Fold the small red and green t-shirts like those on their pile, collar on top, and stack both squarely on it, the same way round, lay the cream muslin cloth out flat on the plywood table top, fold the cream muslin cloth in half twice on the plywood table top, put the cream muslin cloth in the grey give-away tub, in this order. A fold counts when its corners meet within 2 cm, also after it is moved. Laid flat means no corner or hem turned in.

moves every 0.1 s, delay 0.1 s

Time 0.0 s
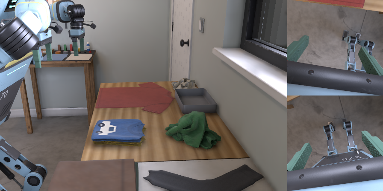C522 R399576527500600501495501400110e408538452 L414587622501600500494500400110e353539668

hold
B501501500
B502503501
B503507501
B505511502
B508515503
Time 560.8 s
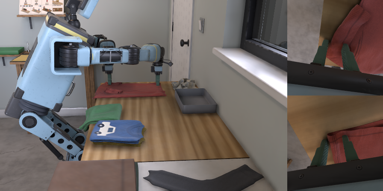C522 R524654688501600495505495400028e483590626 L443655692501600495505495400029e418597768

R501503498500500501496 L500502498500500500492
R501503497 L500503498
R500504497500500500495 L500503499500500500497
L500502498
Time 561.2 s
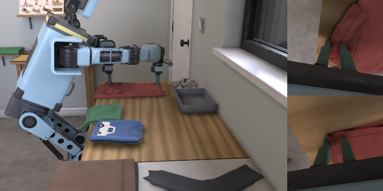C522 R524654687500600495505495400019e483590625 L443655691501600494505494400019e419597768

R500503497500500500497 L500502498501500501496
R501504497 L500503498
R501504497500500500495 L501503498500500500496
R500503496 L500502498500500500500
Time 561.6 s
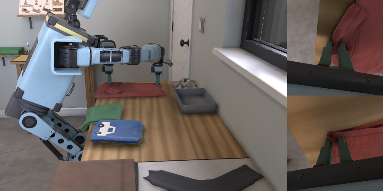C522 R524654686501600495505495400011e484590624 L443654690501600494505494400011e420597767

R500504497500500501497 L500502498500500500497
R501504497
R501504497500500500497 L500503498500500501497
R501503497
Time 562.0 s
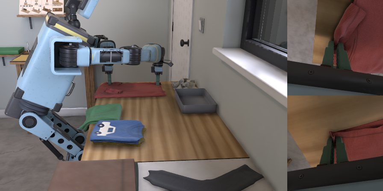C522 R524654685500600495505495400003e485590622 L443654689501600494505494400004e420597766

R500504498 L500502499
L500502499
hold
L500503499501500500490
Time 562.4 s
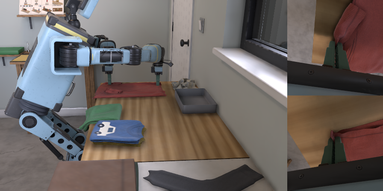C522 R524654685501600495505495400003e485590622 L443654689500600494505494400004e421597766

hold
L500502500500500500500
hold
hold
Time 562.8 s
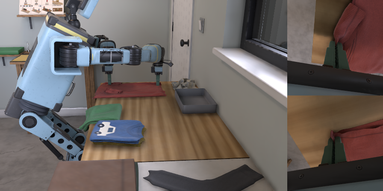C522 R524654685501600495505495400003e485590622 L443654689501600495505495400003e421597766

L500503500
hold
hold
hold
L500502500
hold
hold
L500503500
hold
hold
hold
hold
L500502500
hold
hold
L500503500
hold
hold
hold
hold
L500502500
hold
hold
L500503500
hold
hold
hold
hold
L500502500
hold
hold
L500503500
hold
hold
hold
hold
L500502500
hold
hold
L500503500
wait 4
L500502500
hold
hold
hold
R500500498501500501500 L500498500
R500497498503500501500 L500493499501500500500
R501494497504500500500 L501490498502500500500
R501491497505500500500 L501488497503500501500
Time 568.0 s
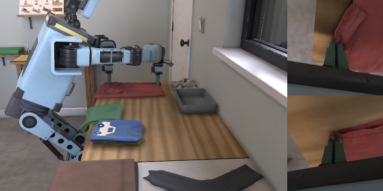C522 R524653684500600498505498400003e487589618 L443652689501600496505496400003e422596765

R501490497505500501500 L500488496503500501500
R500491497505500501500 L500487494502500500500
R500491496506500501500 L500487493502500500500
R501490494507500501500 L500487492503501500500
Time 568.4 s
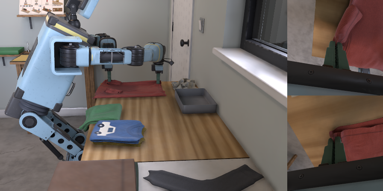C522 R524649683499600505505505400003e490588611 L443647687500600499505499400003e427593761

R501490491507500500500 L501487490503500500500
R501491490506500500500 L501487487503500501500
R501492489507500501500 L501488485503500501500
R501493488507500501500 L501490484503500500500
